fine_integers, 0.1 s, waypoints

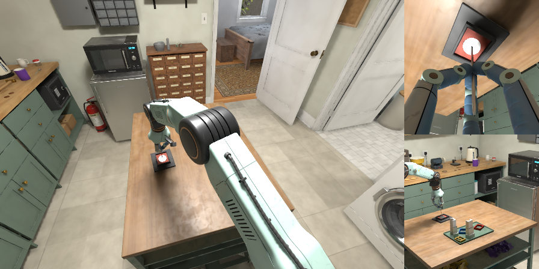R 669 228 119, 20 6 -98, -10 99 4, 1, tips 0 -8 146, 9 4 146, -8 3 147. Base. Head -15 41. Camera 50 188 718, 73 -20 -66, -26 -97 0
66863,22823,11920,-1376,29374,800,135,0,-759,14592,894,401,14643,-791,347,14687,0,0,0,-2642,7192

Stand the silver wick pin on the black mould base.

68779,23422,11783,-1315,29382,815,0,0,-693,14558,737,347,14634,-530,260,14548,11,-15,1,-2585,7210
